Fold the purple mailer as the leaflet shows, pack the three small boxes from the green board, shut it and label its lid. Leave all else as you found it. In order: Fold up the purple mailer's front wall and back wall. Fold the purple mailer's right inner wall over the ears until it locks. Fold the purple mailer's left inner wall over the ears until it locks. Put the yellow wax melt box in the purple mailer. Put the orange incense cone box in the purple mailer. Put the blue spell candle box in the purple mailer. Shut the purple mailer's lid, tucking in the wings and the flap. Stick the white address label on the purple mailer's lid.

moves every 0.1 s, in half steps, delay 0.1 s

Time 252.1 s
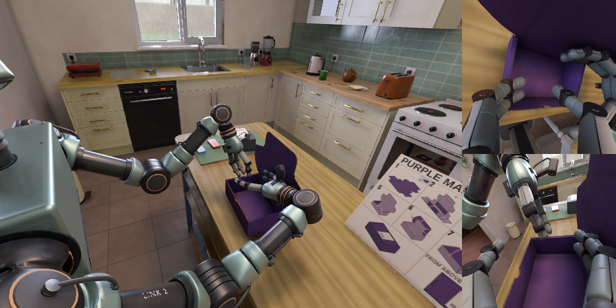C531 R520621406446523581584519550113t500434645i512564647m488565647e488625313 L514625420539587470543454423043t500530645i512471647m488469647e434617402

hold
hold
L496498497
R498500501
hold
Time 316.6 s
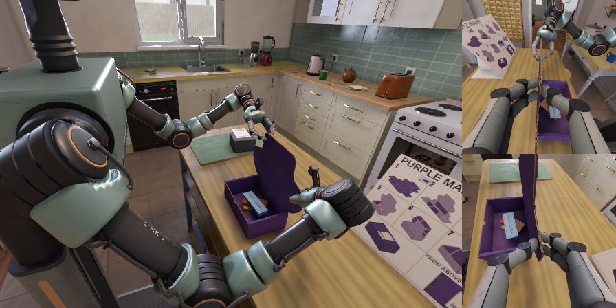C531 R552612374495563577598488516000t500492645i512506646m488507646e486609305 L532593429531541414406499465000t500509645i512494646m488494647e447602453

R495496498501500497500 L480500496511500472500
R491498495504500494500 L466502490520500444500
R487498495503500492500 L458506487525500431500
R489498496503500492500 L461510488526500430500
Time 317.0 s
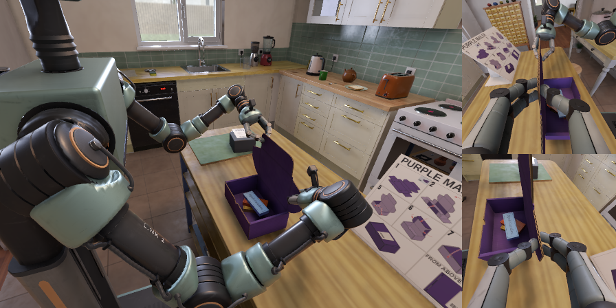C531 R551612374497562578598485516000t500492645i512506646m488507646e485610304 L529593428541539418409525466000t500508645i512492646m488495646e441606453

R495496498 L466516490526500430500i500513495m500511495
R499498498501500497500 L472522491526502430500
L477526493526502430500
Ri500491496 L480530494526500430500i500516493m500509496
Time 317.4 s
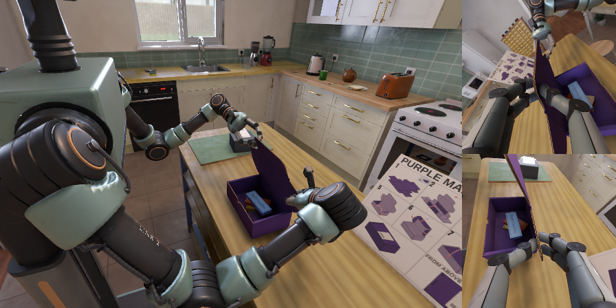C531 R550612373499562579597482516000t500492645i512505646m488508646e483611303 L523595426559528424434571476000t500508645i512489647m488496646e423615451

R497498499 L484530494526500430500
L487532495528500429500
L492532497528500429500i500518492
L495534498526500430500
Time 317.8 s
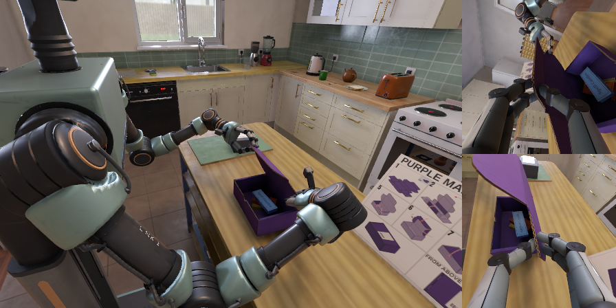C531 R550612373499562578597482516000t500491645i512504646m488509646e483611303 L520600425568509428478597492000t500508645i512489647m488496646e408620448

L500534500526500430500
L503534501526498430500
L507532501526498430500
L510532502527500427500
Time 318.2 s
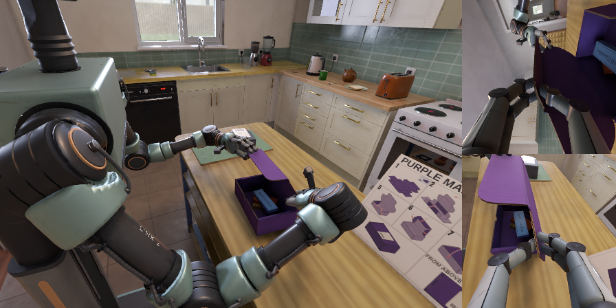C531 R550612373499562578597482515000t500491645i512504646m488509646e483611303 L520606425568488428527596510000t500508645i512490647m488495647e405622443

L513528505527500427500
L513524505524498438500
R499498503 L504506500505498487500
R499496503501500502500 L494486496486500540500
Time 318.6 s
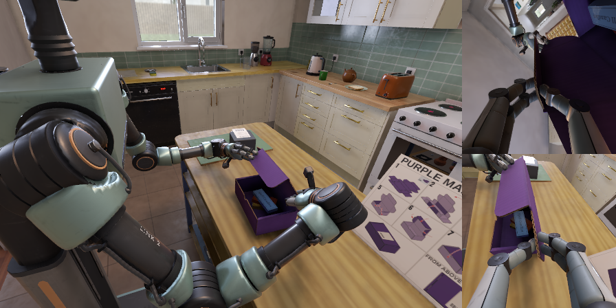C531 R550612373499562579597482515000t500491645i512505646m488508646e483611303 L523610426559471425565572524000t500508645i512490647m488495647e413621441

R496494502499500503500 L487474495476500567500
R496496502499500503500 L487470495474500575500
R501498502499500503500 L492470497474500575500
R503500501500500504500 L497470499474498572500
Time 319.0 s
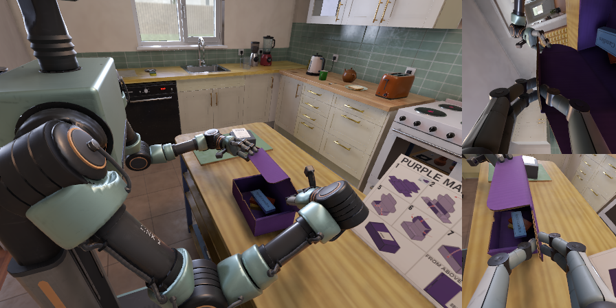C531 R550612373498562578597483515000t500492645i512505646m488508646e484611303 L521606425568489428526596509000t500508645i512492646m488495647e407622442

R503498501500500504500 L503470501474498570500i500514494m500511495
R501498502500500504500 L505470502475500567500
R501496502499500503500 L503478501482500546500
hold
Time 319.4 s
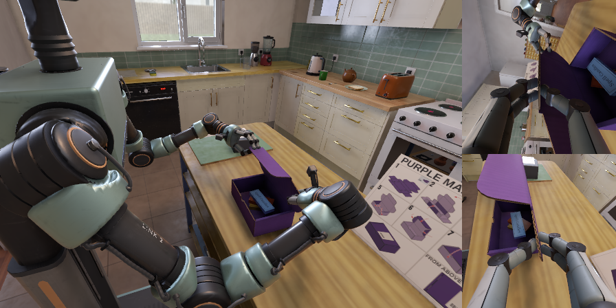C531 R551612374496563578598486516000t500492645i512505646m488508646e485610304 L522601425569510428478597492000t500508645i512493646m488494647e408620446

R497498499
L497498499500500500500
L497498499
hold
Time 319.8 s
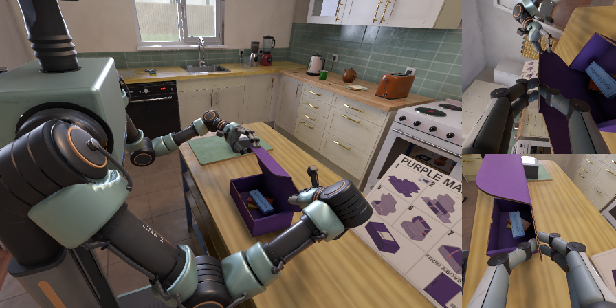C531 R551612374496563578598487516000t500492645i512505646m488508646e485610305 L522600425569511428474596490000t500508645i512493646m488494647e409620447

Lt500490495i500510495m500510496
L497496499498500505500t500496498i500504498m500504498
L500494500495500513500t500501500i500499500m500499500
L500492500494500516500t500502500i500498500m500498500
L500492500493500514500t500503500i500497500m500497500
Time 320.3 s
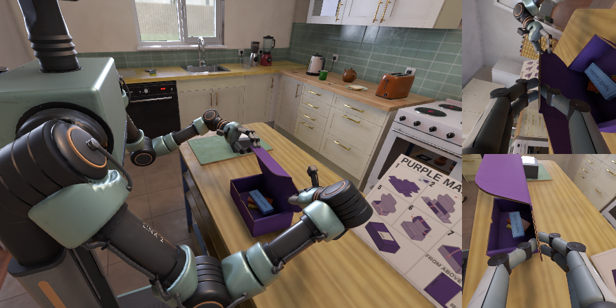C531 R551612374496563578598487516000t500492645i512505646m488508646e485610305 L522600425568513428470595489000t500509645i512492647m488493647e410620447

L498494501497500508500t500504500i500496500m500496500
L498496501t500510500i500490500m500488499
Li500491500
Lm500492500
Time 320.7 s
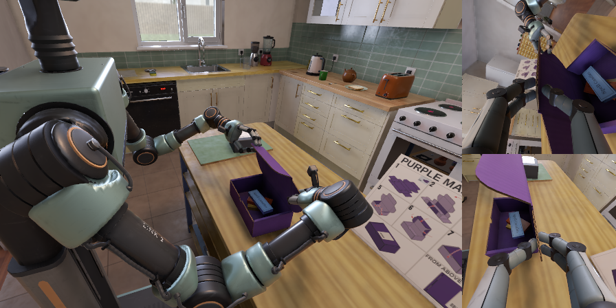C531 R551612374496563578598487516000t500492645i512505646m488508646e485610305 L522599426567516428464592487011t500515645i512486647m488488647e411619448

hold
Lm500499500
L496498502498502501500t500502500i500498500m500498500
L484492523498502505500i500498500
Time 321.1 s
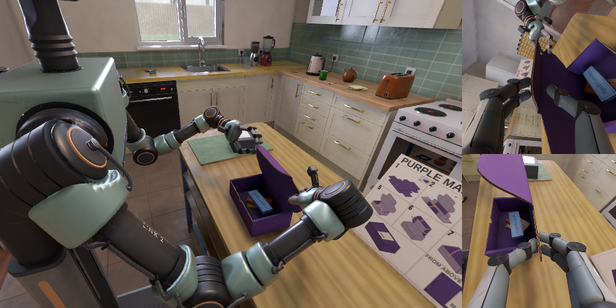C531 R551612374496563578598487516000t500492645i512506646m488507646e485610305 L522599426567516428464592487023t500521645i512480647m488480647e411619448

L470488550496504511500
L469492561494498520500
L480498560491492533500
L498504552489482547500
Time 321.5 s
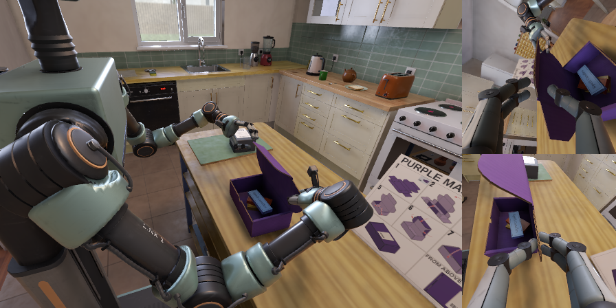C531 R551612374496563578598487516000t500492645i512506646m488507646e485610305 L518598434565520427456588485027t500522645i512478647m488478647e407615459

L511510546487476561500
L518514542487472566500
L521514543488470568500
L521514539488472563500
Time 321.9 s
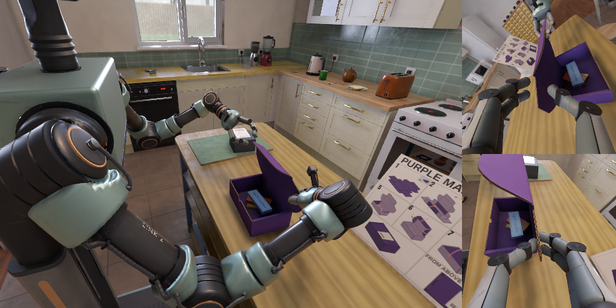C531 R551612374496563578598487516000t500492645i512506646m488507646e485610305 L519601445564540434429563469027t500522645i512478647m488478647e411610466

L518518529489476556500
L519524502492484535500
L519532475498494514500
L518536458
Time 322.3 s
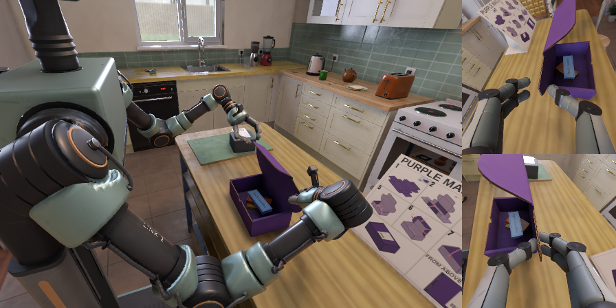C531 R551612374496563578598487516000t500492645i512506646m488507646e485610305 L524605451555558440417530452027t500522645i512478647m488478647e424608464

L517534456
L510522471
L504506489
hold
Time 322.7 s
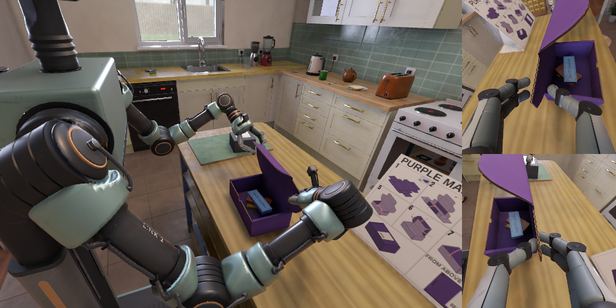C531 R551612374496563578598487516000t500492645i512506646m488507646e485610305 L528612443555559440417528452027t500522645i512478647m488478647e427612455

L498498501
Lt500498501i500504500m500504500
Lt500496501i500505500m500505500
Lt500495500i500505500m500505500
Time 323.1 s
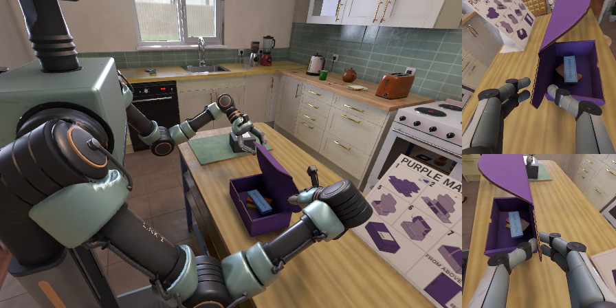C531 R551612374496563578598487516000t500492645i512506646m488507646e485610305 L528612443555559440417529452026t500522645i512479647m488479647e427612455

Lt500494500i500505500m500505500
Lt500494500i500505500m500505500
Lt500495500i500505500m500505500
Lt500494500i500505500m500505500
